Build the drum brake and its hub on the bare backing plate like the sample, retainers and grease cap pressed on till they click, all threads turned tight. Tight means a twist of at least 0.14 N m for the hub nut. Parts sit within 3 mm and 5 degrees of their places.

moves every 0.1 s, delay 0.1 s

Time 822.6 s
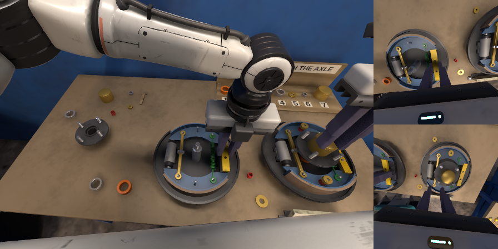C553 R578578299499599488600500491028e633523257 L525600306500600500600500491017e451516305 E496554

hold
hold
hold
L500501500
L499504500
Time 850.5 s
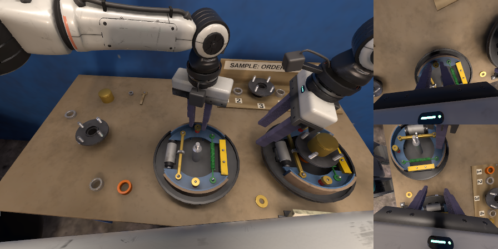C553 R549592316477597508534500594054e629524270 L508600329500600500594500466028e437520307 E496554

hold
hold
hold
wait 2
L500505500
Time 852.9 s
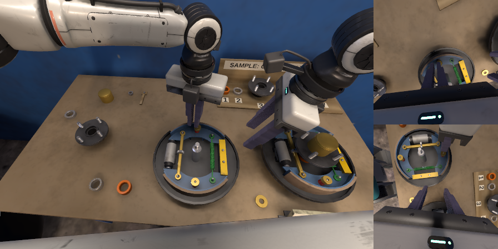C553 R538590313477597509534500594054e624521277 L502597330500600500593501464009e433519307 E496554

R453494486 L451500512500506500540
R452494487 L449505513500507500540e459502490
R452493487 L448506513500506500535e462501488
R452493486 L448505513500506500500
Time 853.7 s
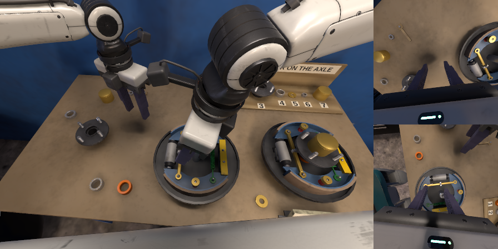C553 R495587301477597509534500594054e586507306 L458599342500600500585500447054e400521297 E496554

R457524488 L448505513500506501500e477504484
R458526488 L449505512500507501500e482501486
R459525489 L449505512500507501500
R458525489 L449505513500506501500
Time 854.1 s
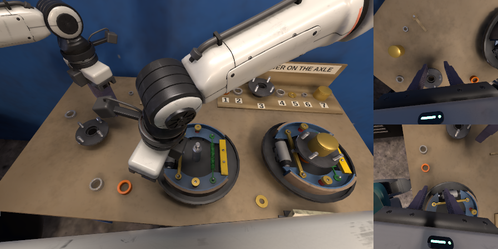C553 R476598296477597508534500594054e563510312 L435601347500600500579500438054e389523290 E496554

R459525489e454514499 L449506513500506500500
R462523489 L449509513500506500500
R466521490 L450510513501506501500
R476519494 L451513512501506501500
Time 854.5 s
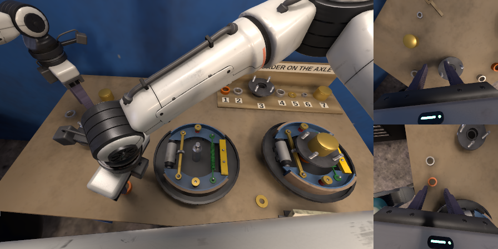C553 R457610291477597509534500594054e538519311 L409605354500600500572500431054e383527285 E496554

R487515497 L451515512500506501500e500507501
R496509500 L454515512500506501500e503508504
L460514511501506500500e504509506
R500500500 L471515508
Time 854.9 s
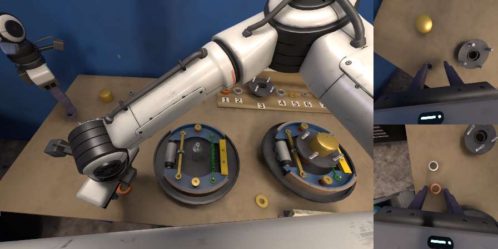C553 R453614290477597509534500594054e534522311 L389611359501600500565499424054e384531286 E496554

L484514505501502501500
L493509502
hold
L500500500
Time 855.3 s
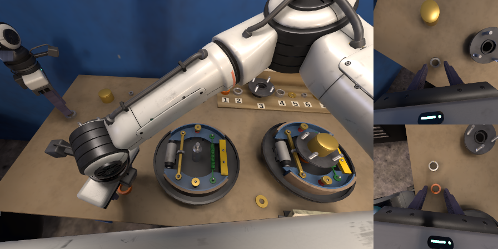C553 R453614290477597509534500594054e534523311 L384616361500600500564500423054e385534287 E496554

hold
R500502501
R500511501
R499521501
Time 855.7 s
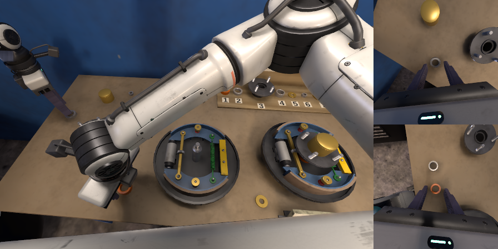C553 R453615290477597509534500594054e534523311 L384615361500600500564501423054e384534287 E496554

R499524500
R500521500
R500512500
hold
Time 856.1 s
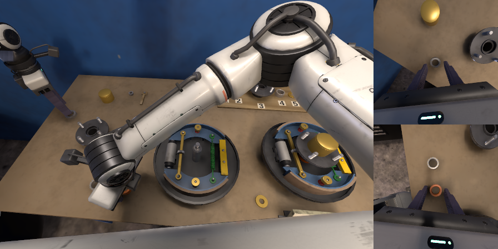C553 R453625290477597509534500594054e532529311 L384615361500600500564501423054e384534287 E496554

hold
R500500500500500500460
R500500500500500500460
R500500500500500500460
hold
R500500500500500500460
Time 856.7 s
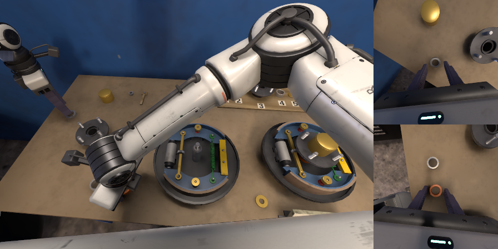C553 R453625290477597509534500594051e532529311 L384615361500600500564501423054e384534287 E496554

R500500500500500500490
R500500500500500500490
R500500500500500500490
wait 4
R502489500e502490500
R505478501e507482501
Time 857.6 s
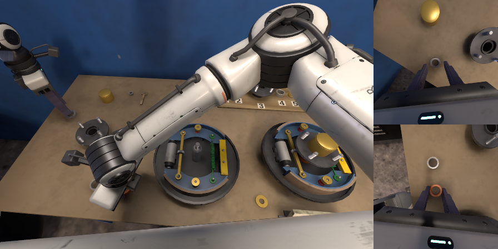C553 R453623290476597509534500594039e533527311 L384615361500600500564501423054e384534287 E496554

R515471505
R525467509
R532467511
R536469512
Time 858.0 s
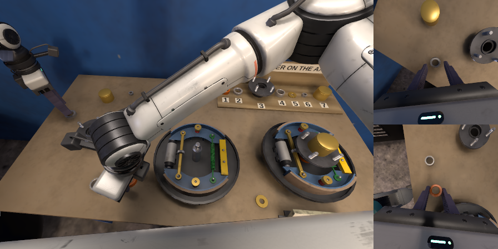C553 R463609293476597509534500594039e545518313 L384615361500600500564501423054e384534287 E496554

R537470513
R538471513e545481497
R539473514e547482494
R540474514
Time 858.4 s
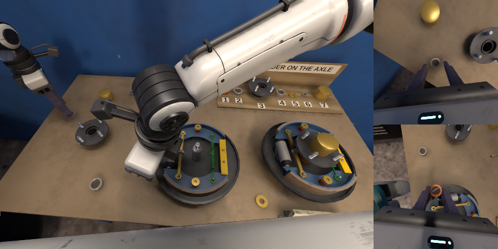C553 R480596299476597509534500594039e566510312 L384615361500600500564500423054e384534287 E496554

R541475514
R541477514
R540484513
R537492513
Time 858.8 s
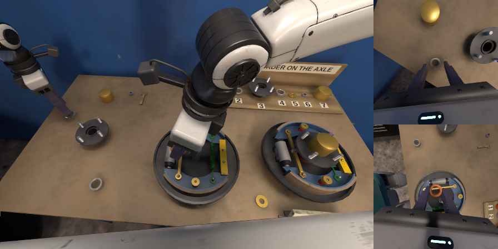C553 R496587304476597509534500594039e583508307 L384615361500600500564500423054e384534287 E496554

R526502509e524504489
R514509505e512503495
R505507503
hold
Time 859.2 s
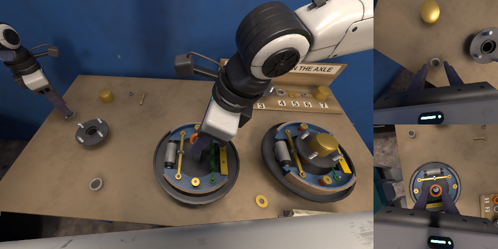C553 R506588308476597509534500594039e596510302 L384616361500600500564501423054e384534287 E496554

hold
hold
R500502500 L500510500
R500505501 L499520501
R500508501 L499523501
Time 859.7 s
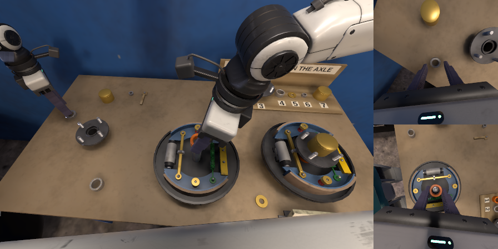C553 R506589308477597509534500594039e596510302 L384617361500600500564500423054e385535287 E496554

R500511500 L500519500
R500516499 L499510500500500500500
R500521500
R500526500 L500500500
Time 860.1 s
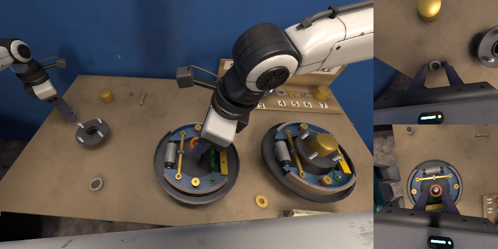C553 R506595308477597509534500594039e595514304 L384625361500600500564500423054e386539288 E496554

R500529500
R500529500e495513505
R500526500e496511504 L500500500
R500519500e497509503
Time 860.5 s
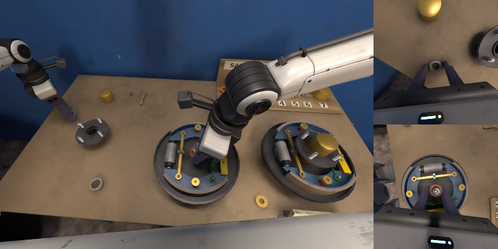C553 R506606308477597508534500594039e594519306 L384625361500600500564500423054e386539288 E496554

R500513500
R500506500
hold
hold
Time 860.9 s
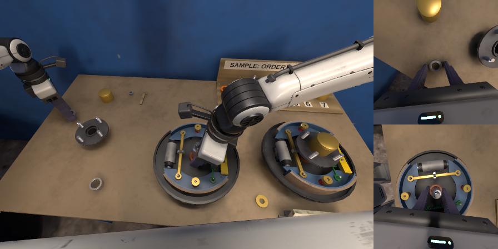C553 R506612308477597509534500594039e593522307 L384625361500600500564500423054e386538288 E496554

R500501500500500500510 L500500500500500500460
R500501500500500500508 L500500500500500500460
L500500500500500500460
L500500500500500500460
L500500500500500500490
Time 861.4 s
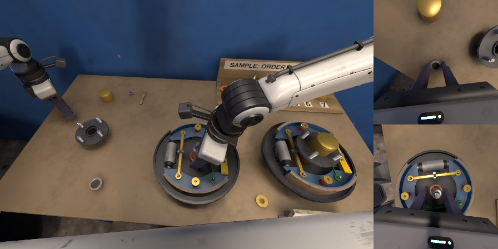C553 R506612308477597509534500594047e593522307 L384625361500600500564500423038e386538288 E496554

L500500500500500500490
L500500500500500500490
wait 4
R500488501 L500489500
R500474501 L503477499
R500460499 L515472494e491481493
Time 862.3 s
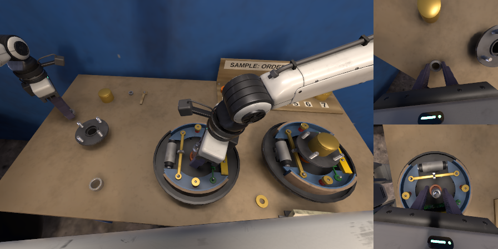C554 R506608308477597509534500594047e593521306 L384621361500600500564500423038e386538287 E496554

R502453499 L529474487
R513455501499500499500 L538477483
R526462503499500497500 L543480482
R540474505499500496500 L546481482
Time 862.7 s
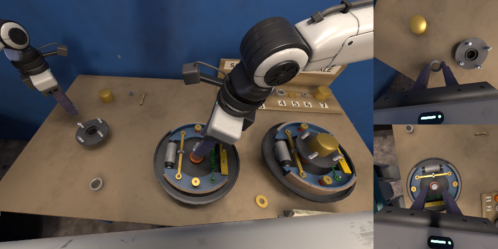C553 R512587308478597508534500594047e601510299 L400610354499600501564501423038e380529282 E496554

R550484506498500496500e538500470 L546482481e500488497
R554488507498500496500e538504467 L546484481e503488500
R555489507498500495500e533507467 L546486481e504491504
R554490507498500494500e529509468 L546489480e505493506
